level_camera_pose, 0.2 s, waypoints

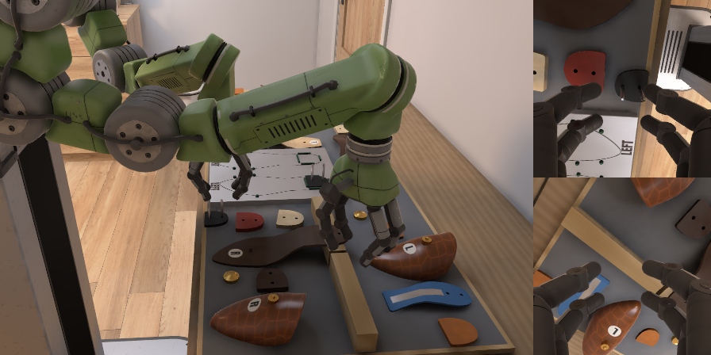R 138 440 597, -1 100 0, -73 -1 69, 39, tips 18 -28 146, 18 28 147, -18 28 147, -18 -27 146. L -85 482 834, 1 100 1, -99 1 -12, 40, tips 18 28 146, 18 -28 146, -18 -28 146, -18 28 146. Base. Camera 565, 0 48 88, 100 -1 0
R534610399499600500427499569039t500500500i500500500m500500500r500500500 L479621458501600501401501488040t500500500i500500500m500500500r500500500 B500500500

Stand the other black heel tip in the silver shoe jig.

R534610399500600500428500569040i500501500 L475621458500600500400500491040
